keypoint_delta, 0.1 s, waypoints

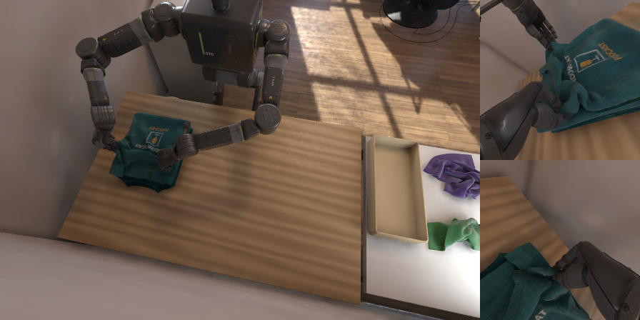R -554 943 477, 21 98 2, -97 21 -7, 0, tips 15 40 125, 23 53 126, 2 49 126, -12 47 121, -28 49 109. L -312 983 422, -5 100 0, 100 5 0, 0, tips 16 -36 126, 21 -51 126, 9 -51 127, -13 -47 122, -28 -49 109. Base. Camera 1070, -1 92 40, 100 1 0

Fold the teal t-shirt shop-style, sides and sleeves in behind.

R500504496499500500499500500t505537479i496475488m503489494r500501500l500501500 L499493497t504459479i498524488m496513493r500500500l500499500 B499500500
